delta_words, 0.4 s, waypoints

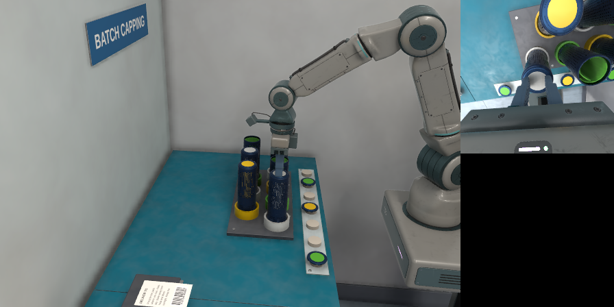R 145 553 1054, 0 100 0, 20 0 98, 26. Base. Camera 756, 0 43 90, 100 0 0

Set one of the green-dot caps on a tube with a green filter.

R right 13 up 33 near 22 tipaway 0 open 36 B500500500
